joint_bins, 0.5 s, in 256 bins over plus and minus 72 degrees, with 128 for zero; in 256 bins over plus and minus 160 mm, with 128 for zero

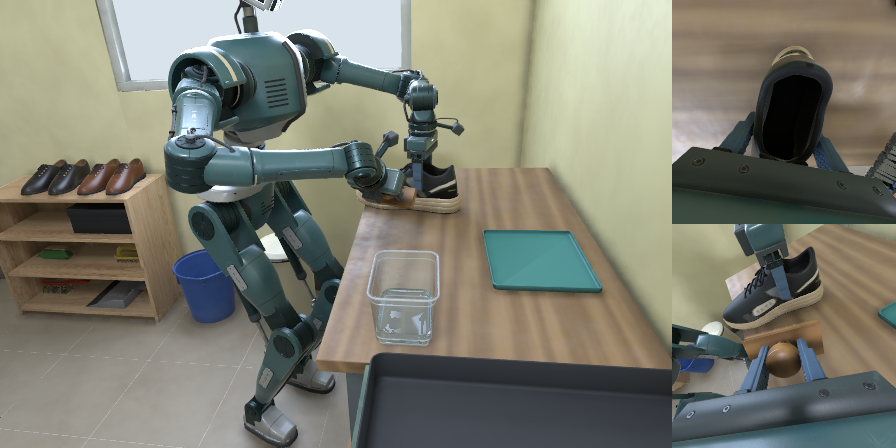R joints 67 55 -81 103 -58 51 -60, 435 -97 108, -5 80 -60, 100 1 -7, 37. L joints 70 28 -76 99 -107 97 71, 446 89 76, 0 0 -100, 5 -100 0, 70. Torso joints 374. Base. Camera 853 -1054 517, -46 78 -42, 87 48 -7

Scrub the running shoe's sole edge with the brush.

118 119 128 121 130 127 110 0 128 128 128 128 128 128 128 141 128 128 128 128
